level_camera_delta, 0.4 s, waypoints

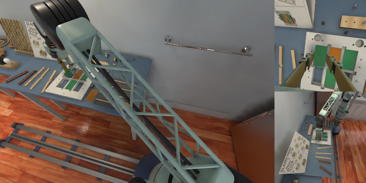R -566 667 678, -11 99 2, 96 11 -24, 55. Base. Camera 1581, 0 82 57, 100 0 0

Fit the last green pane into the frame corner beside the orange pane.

R501502500500500501494 B500500500
